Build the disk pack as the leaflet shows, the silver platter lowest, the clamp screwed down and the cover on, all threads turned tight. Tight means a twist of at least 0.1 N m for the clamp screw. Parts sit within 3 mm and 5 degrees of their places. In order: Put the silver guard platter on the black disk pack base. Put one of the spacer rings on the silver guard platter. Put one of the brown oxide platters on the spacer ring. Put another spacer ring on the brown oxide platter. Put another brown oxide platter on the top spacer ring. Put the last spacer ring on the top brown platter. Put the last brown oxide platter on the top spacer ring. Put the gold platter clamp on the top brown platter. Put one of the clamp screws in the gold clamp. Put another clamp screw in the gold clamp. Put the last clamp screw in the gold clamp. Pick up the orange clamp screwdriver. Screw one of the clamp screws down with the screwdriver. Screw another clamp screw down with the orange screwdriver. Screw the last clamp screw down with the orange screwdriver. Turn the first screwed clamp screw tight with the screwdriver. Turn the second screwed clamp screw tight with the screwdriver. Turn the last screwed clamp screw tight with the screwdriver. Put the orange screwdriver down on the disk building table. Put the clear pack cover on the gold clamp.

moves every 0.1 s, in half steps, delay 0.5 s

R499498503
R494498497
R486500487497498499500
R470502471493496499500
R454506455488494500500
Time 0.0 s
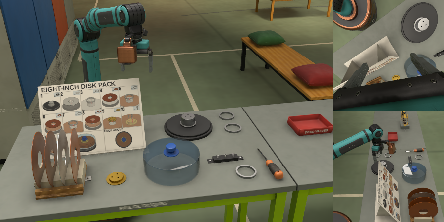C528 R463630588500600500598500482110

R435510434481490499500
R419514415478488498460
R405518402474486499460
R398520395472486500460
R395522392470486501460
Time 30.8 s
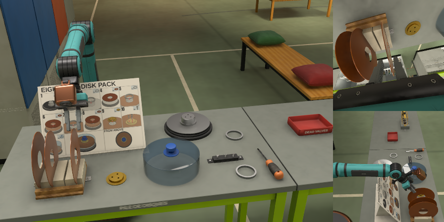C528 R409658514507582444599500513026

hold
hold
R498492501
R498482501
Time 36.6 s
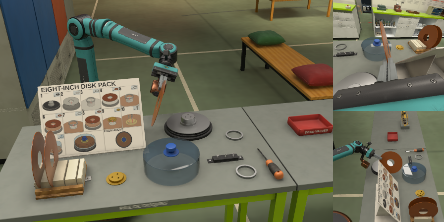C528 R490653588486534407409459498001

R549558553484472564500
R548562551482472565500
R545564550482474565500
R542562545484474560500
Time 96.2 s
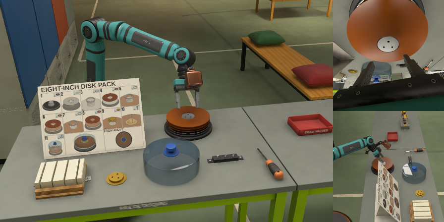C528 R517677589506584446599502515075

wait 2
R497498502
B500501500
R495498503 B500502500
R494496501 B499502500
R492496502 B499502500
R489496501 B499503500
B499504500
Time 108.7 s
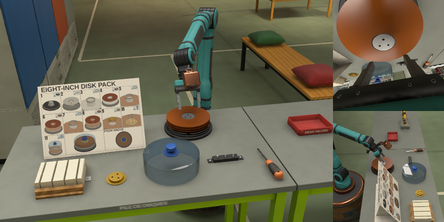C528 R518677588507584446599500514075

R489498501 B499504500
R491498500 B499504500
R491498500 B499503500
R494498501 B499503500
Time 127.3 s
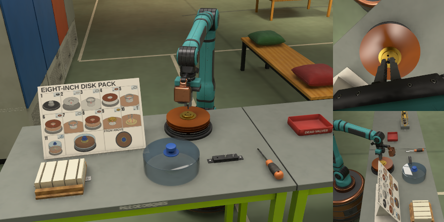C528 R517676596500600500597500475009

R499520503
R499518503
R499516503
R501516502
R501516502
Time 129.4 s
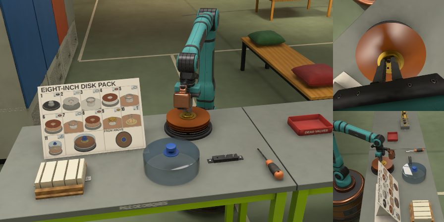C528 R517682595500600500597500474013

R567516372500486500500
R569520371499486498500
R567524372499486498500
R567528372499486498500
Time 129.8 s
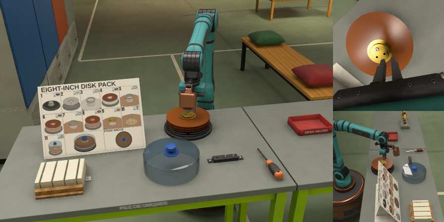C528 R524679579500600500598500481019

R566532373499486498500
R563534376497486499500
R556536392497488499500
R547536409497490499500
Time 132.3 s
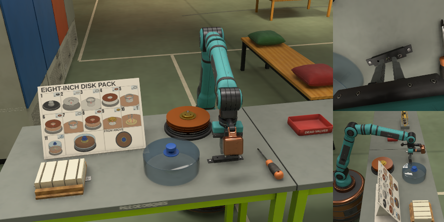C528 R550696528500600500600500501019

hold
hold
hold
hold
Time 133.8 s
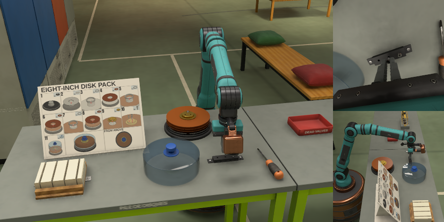C528 R550692529500600500600500501009

R427456643502514499500
R426458646500516500500
R427462647500516500500
R426468646501516502500
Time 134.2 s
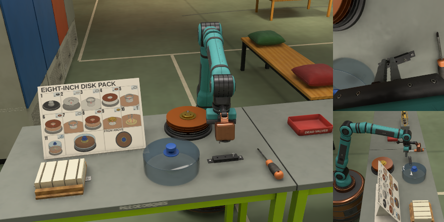C528 R541683546500600500600500494009

R432480635501514502500
R439492620501512502500
R455502590501510502500
R468508564
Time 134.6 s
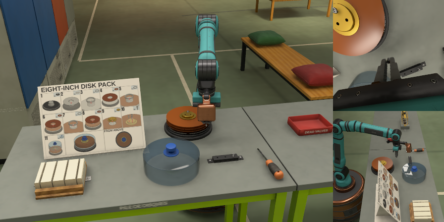C528 R531677566501600500599499486009

R483508535501504502500
hold
hold
R499498503
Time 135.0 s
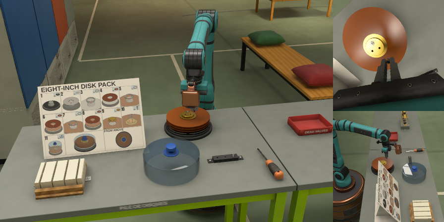C528 R521675586501600500598499479009

hold
hold
R501506502
R501512502
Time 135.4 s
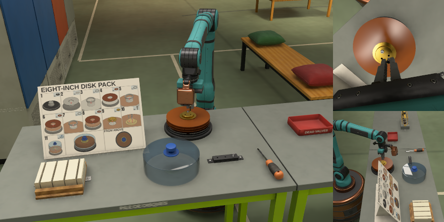C528 R519676590500600500597500477009

R503520501
R503520501
R501518502
R501516502
R499514503
R501516502
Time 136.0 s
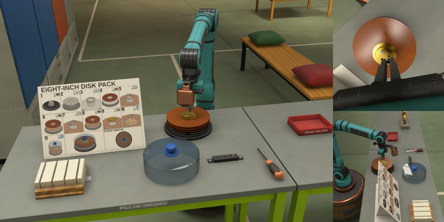C528 R519678590500600500597500477009

R501516502
R501516502
R501510502
hold
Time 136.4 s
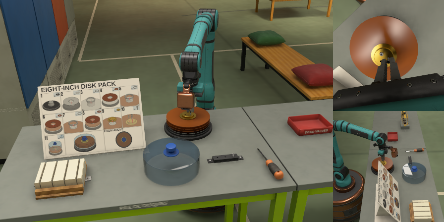C528 R519681590500600500597500477009

hold
R499498503
hold
hold
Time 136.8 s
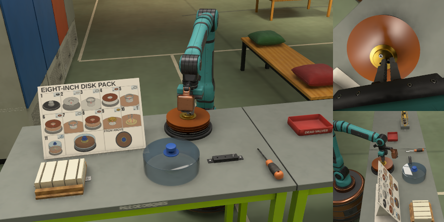C528 R519684590500600500597500477009

R499498503500500500510
R499498503500500500504
R500492500
R503480498
R513470483500498500500
R531466457500494500500
R550476423500488500506
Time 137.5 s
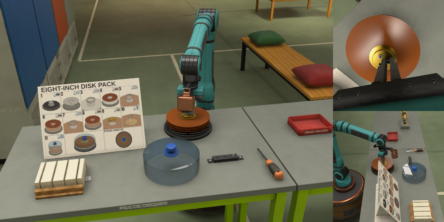C528 R519684590500600500597500477013

R570490393500486500500
R579504377500484500500
R587514370500482500500
R588520367500482500500
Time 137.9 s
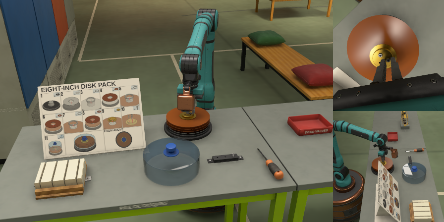C528 R520681589500600500597500478013

R588524367499482498500
R588528367499484498500
R587530370499484498500
R582534377499484498500
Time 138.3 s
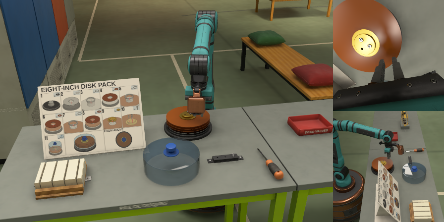C528 R532680569500600501599501487019

R573538389497486499500
R556536413497488499500
R540532438
R525522463
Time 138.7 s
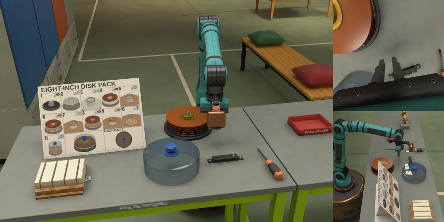C528 R544684550500600501600500495019

R512512484499498498500
hold
hold
R498496501
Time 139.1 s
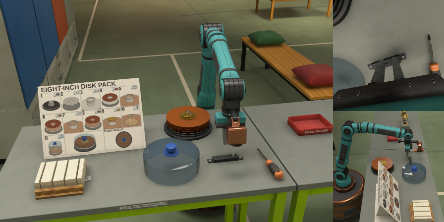C528 R556690532500600501600500503019

hold
R498498501
R499508503
R501518502
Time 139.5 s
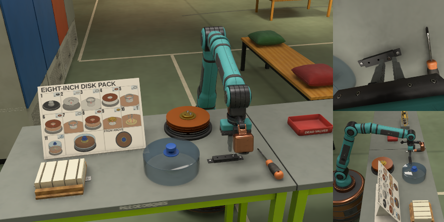C528 R558693529500600500600500505019

R501526502
R501528502
hold
R499508503
hold
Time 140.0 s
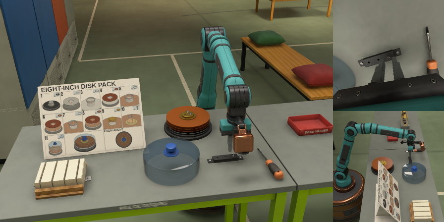C528 R558694529500600500600500505019

hold
R498498501500500500480
hold
hold
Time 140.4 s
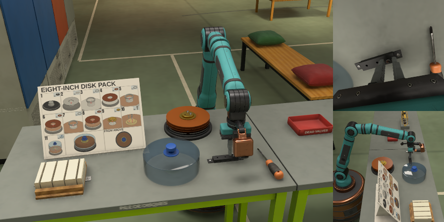C528 R558698529500600500600500505019

hold
hold
hold
R499486503
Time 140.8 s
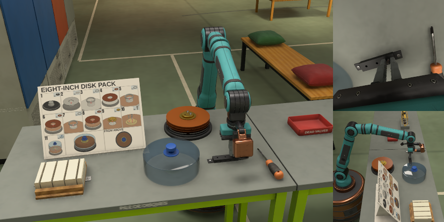C528 R558698529500600500600500505009

R498474504
R498462504
R497456506
R488454516500506500500
R475452533500512500500
R457450557500524500500
R440450580500532500500
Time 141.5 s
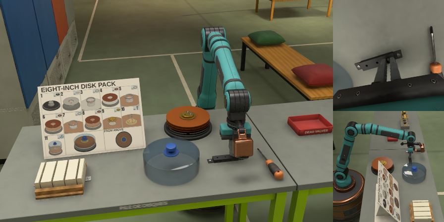C528 R558695529500600500600500505009

R425452603500540500500
R412454617500546500500
R407458624501550502500
R405460628501552502500
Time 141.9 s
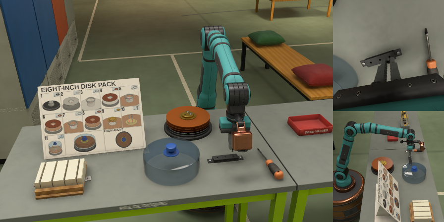C528 R555688533500600500600500499009

R405464628501552502500
R405466628501552502500
R405472628501552502500
R407478624501550502500
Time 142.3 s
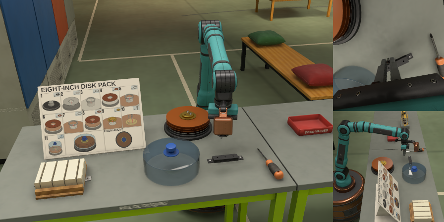C528 R544682548501600500598499478009

R418488614501544502500
R430498595501538502500
R448508571501528502500
R465512548501520502500
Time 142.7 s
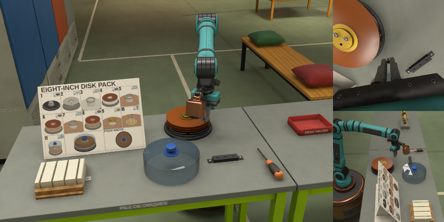C528 R529676568501600500587499451009

R481510527
hold
R499500505500502500500
hold
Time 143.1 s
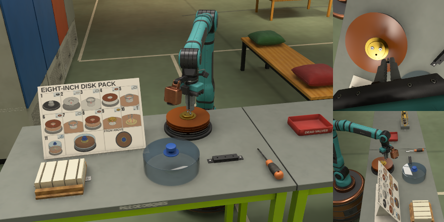C528 R516674586500600500572499431009

hold
hold
hold
hold
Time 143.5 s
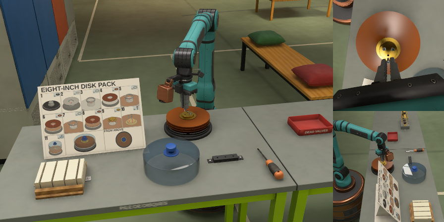C528 R513676590500600500568500426009

R503498501
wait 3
R502504503499500498500
R502512503498500497500
R502518503499500494500
R501520502
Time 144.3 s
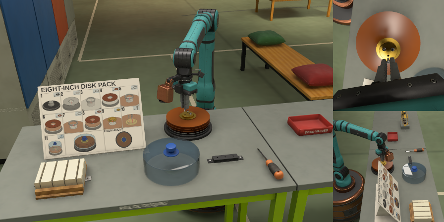C528 R513676590500600500567500426009

R501518502
R501516502
R502516503
R501516502
R501518502
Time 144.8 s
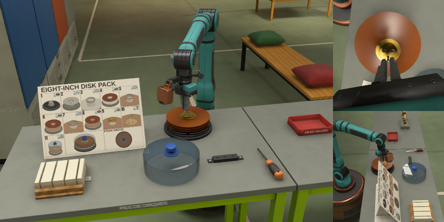C528 R513679590503600500567498426009

R501516502
hold
hold
hold
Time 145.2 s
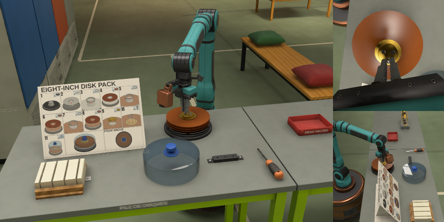C528 R513682591503600500567498426009

R501500502499500498510
R501500502499500498504
hold
hold
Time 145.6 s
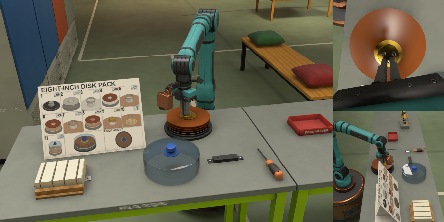C528 R513684590503600500567498426009

R501494502
R503484498
R508472493501496502500
R525464474503490501500
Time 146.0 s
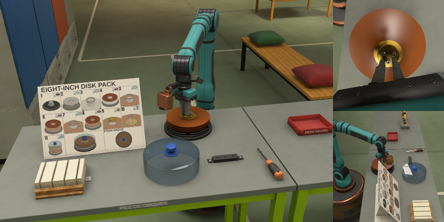C528 R513684590503600499567497426013

R547462453504482500500
R570468425506476499500
R589478406506470499500
R600488392508464498500
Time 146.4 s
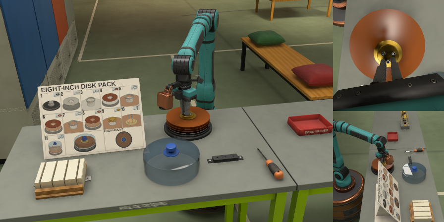C528 R514682590503600500568498427013

R606496387507462496540
R606502384507462496540
R606506384507462496539
R606508384508462498500
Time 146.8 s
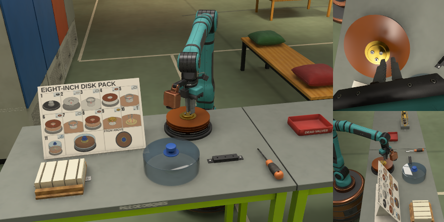C528 R523678580503600503576499435013

R606510384506464499500
R606512384505464497500
R606514384505464497500
R606516387505462497500
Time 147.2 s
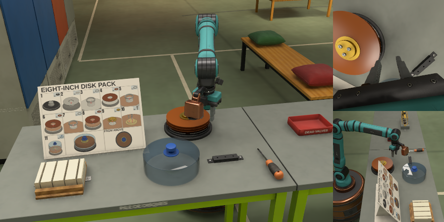C528 R539678561503600508588501452056

R605518385505462497500
R604520388505464497500
R603522386503464498500
R602526389503464498500
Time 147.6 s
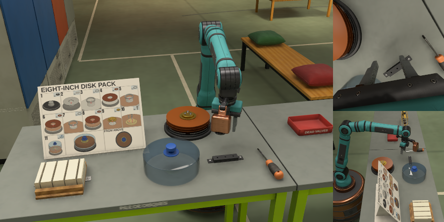C528 R557679542502599512596502472056

R599530391503464498500
R590536403502468496500
R573538419501474497500
R554534441501482497500
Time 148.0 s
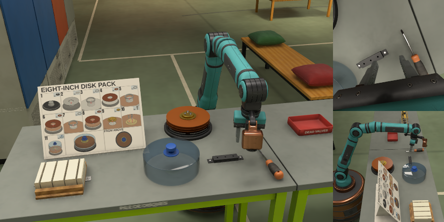C528 R574683523500599516600502492056

R535526461499488498500
R519516480
R508508493
R502500499500498500500
